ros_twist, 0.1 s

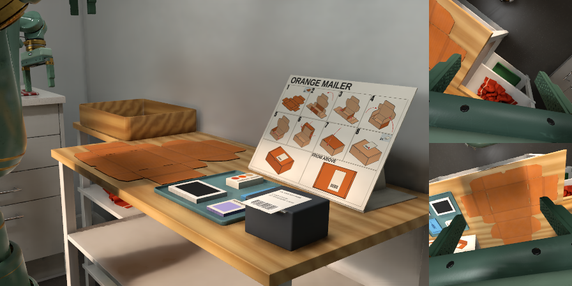R 344 50 442, 0 1 -100, 0 100 1, 110. L 332 441 208, -3 -22 -98, -37 91 -19, 110. Base. Camera -161 -1230 375, 58 79 -22, 80 -59 0

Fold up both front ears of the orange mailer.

right_twist: {linear: {x: 0.000, y: 0.000, z: 0.000}, angular: {x: 0.00, y: 0.00, z: 0.00}}
right_gripper: {position: 0.110}
left_twist: {linear: {x: 0.073, y: -0.277, z: -0.162}, angular: {x: -0.12, y: 0.09, z: -0.28}}
left_gripper: {position: 0.110}
cmd_vel: {linear: {x: 0.000, y: 0.000}, angular: {z: 0.00}}
